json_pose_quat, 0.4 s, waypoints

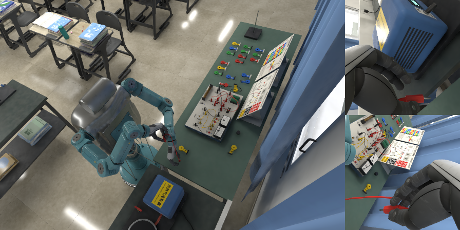R 517 -19 567, 45 -4 -89, 9 100 0, 5, tips 15 35 124, 24 54 125, 7 56 126. L 533 21 172, 45 8 -89, -18 98 0, 30, tips 15 -24 124, 24 -69 126, 6 -69 125. Base. Camera 931 -374 1607, -36 41 -84, 85 51 -12
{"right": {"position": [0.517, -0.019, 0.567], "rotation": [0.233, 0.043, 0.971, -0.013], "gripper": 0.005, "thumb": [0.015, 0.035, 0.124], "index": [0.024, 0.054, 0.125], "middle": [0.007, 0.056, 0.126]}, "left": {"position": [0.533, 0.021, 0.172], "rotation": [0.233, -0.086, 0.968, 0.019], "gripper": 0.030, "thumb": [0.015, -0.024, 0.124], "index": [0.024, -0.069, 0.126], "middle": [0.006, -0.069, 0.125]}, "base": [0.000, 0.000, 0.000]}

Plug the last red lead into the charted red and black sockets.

{"right": {"gripper": 0.000, "thumb": [0.016, 0.046, 0.121], "index": [0.023, 0.050, 0.123], "middle": [0.006, 0.049, 0.123]}, "left": {"position": [0.531, 0.020, 0.184], "thumb": [0.015, -0.025, 0.125], "index": [0.024, -0.070, 0.126], "middle": [0.007, -0.069, 0.125]}}
